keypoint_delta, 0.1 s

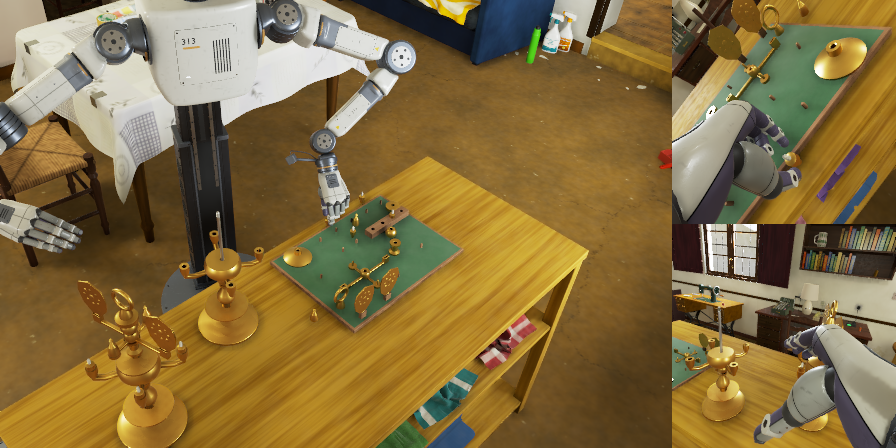R -533 978 1047, 65 72 24, 70 -44 -56, 96, tips 15 -12 123, 21 106 124, 4 106 125, -13 107 122, -28 104 102. L 32 1299 1488, 0 100 -1, -37 1 93, 17, tips 15 -24 124, 15 -69 126, 6 -44 74, -10 -40 66, -22 -39 60. Base. Camera 2156, 3 66 75, 100 -4 0

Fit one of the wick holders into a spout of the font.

R500500500 L500510500499499504502499496t500500500i500499500m500500500r500500500l500500500 B500500500
